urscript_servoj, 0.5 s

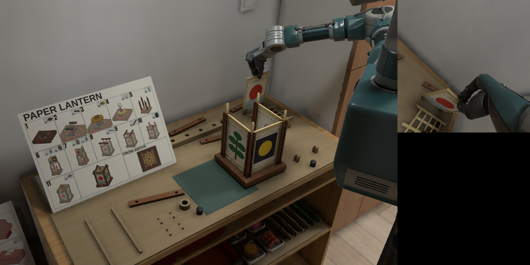R joints 110 81 -125 97 49 -59 55, 516 -531 178, -9 -25 -96, 89 -46 4, 1, tips 15 36 124, 24 51 126, 6 52 125, -10 41 64, -21 39 58. Torso joints 699. Base. Camera 50 780 881, 39 -71 -58, -88 -48 0
servoj([1.9230, 1.4199, -2.1824, 1.6877, 0.8466, -1.0255, 0.9516])
rq_move(253)
set_thumb([0.015, 0.036, 0.124])
set_index([0.024, 0.051, 0.126])
set_middle([0.006, 0.052, 0.125])
set_ring([-0.010, 0.041, 0.064])
set_little([-0.021, 0.039, 0.058])
set_torso([0.699])
set_base([0.000, 0.000, 0.0000])

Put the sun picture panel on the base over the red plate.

servoj([2.0203, 1.5089, -2.0790, 1.7459, 0.9743, -1.0617, 0.6260])
rq_move(255)
set_thumb([0.017, 0.050, 0.119])
set_index([0.022, 0.046, 0.122])
set_middle([0.006, 0.048, 0.122])
set_ring([-0.010, 0.041, 0.059])
set_little([-0.021, 0.040, 0.054])
set_base([0.000, 0.000, -0.0001])
